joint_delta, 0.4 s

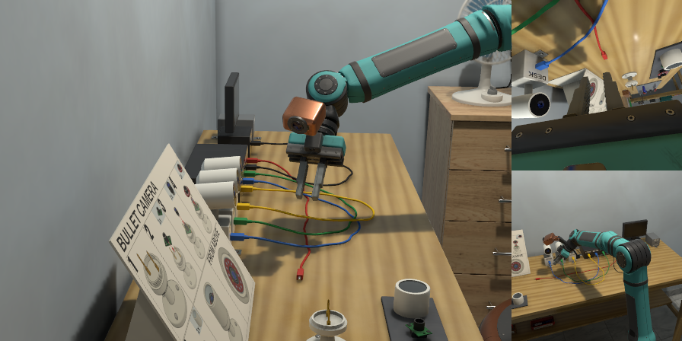R joints -34 9 102 46 57 -85, 598 521 123, -8 67 -74, -99 -13 0, 21. Base. Camera 117 1820 617, 40 -86 -31, -91 -42 1

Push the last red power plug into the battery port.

R443560474512495453500 B500500500
